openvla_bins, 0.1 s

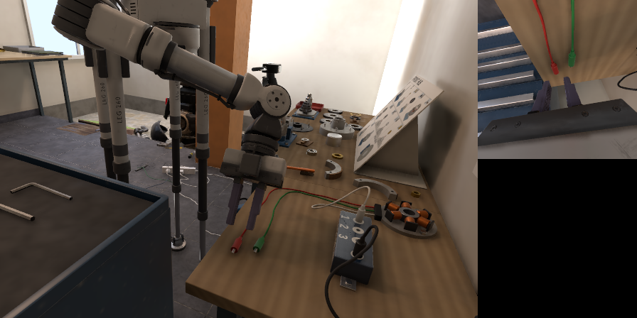R 4 109 506, -25 95 -18, 95 19 -26, 26. Base. Camera 356, 7 -91 -40

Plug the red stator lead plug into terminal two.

127 135 130 128 128 128 60 128 128 128
